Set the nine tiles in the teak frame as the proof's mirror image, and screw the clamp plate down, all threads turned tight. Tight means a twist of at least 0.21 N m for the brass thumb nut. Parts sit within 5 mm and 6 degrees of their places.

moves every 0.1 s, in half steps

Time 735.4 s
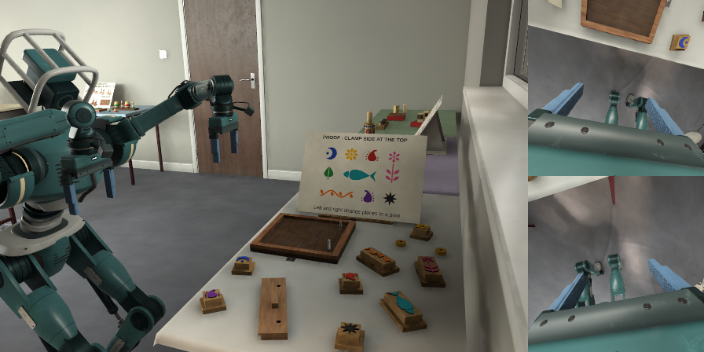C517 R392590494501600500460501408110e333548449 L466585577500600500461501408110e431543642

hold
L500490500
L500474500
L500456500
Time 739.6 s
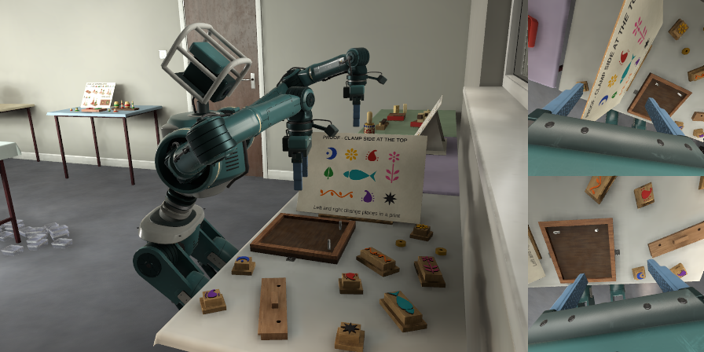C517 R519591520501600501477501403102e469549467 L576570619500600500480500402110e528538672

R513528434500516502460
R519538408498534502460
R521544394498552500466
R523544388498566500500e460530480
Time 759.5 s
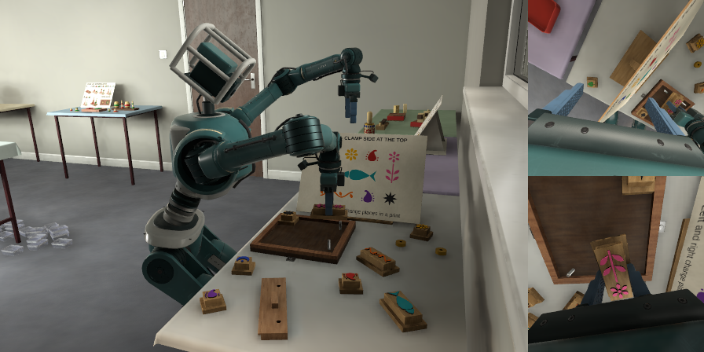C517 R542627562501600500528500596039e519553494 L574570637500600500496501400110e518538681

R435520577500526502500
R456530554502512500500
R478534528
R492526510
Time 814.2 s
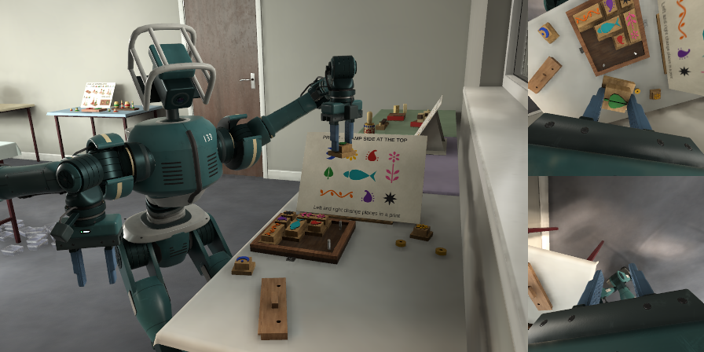C517 R412609435500600500401500490046e346567467 L548576541500600500584500554039e547544612

L440578501500540500500
L434584501500550502500
L432588501500554502500e508522502
L434588499500556502500e508516496
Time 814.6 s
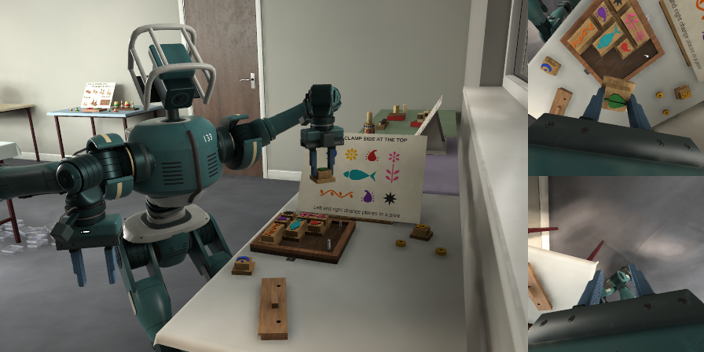C517 R412609435500600500401500490046e346567467 L534594541500600500598500522039e549550614

L434588499500556502500
L432588499500556500500
L434588501498554500500
L436586501498550502500
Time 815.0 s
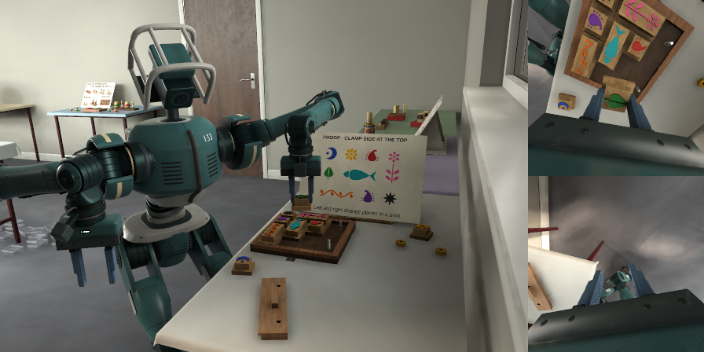C517 R412609434500600500401500490046e346567467 L520614541501600500598499479039e552554609

L444586501500536502500e506512456
L456582500500520500500e504510452
L474564500500510500500e504514464
L488544500
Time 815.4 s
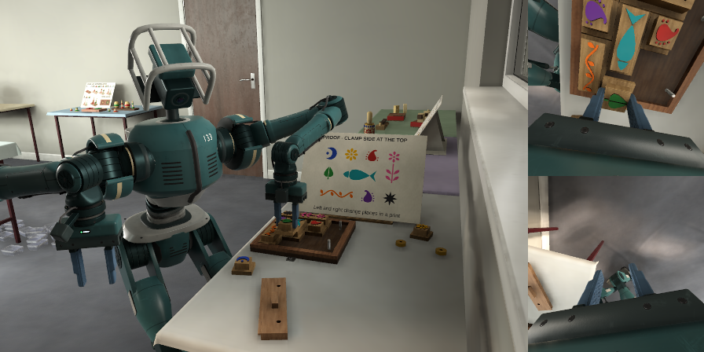C517 R412609434500600500401500490046e346567467 L510631541500600500592500461039e553556599

L496524500
L500510500
L500504500
hold
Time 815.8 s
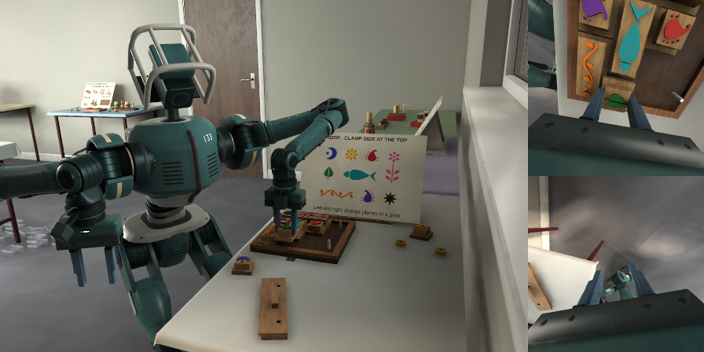C517 R412609435500600500401500490046e346567467 L510635541500600500592500461039e553558598

hold
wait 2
L502500500
L506504500
L508508500500498500500
